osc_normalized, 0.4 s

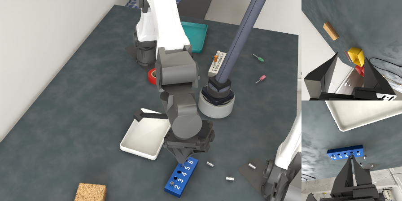R 215 128 42, -18 34 -92, -85 -53 -3, 7. L 324 354 129, 54 -44 -72, 1 86 -51, 75. Camera 534 513 709, -37 -62 -69, -86 52 0

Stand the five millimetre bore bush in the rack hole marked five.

[-0.003, -0.003, -0.030, -0.003, 0.003, 0.001, 1.00, 0.000, 0.000, 0.000, 0.000, 0.000, 0.000, -1.00]
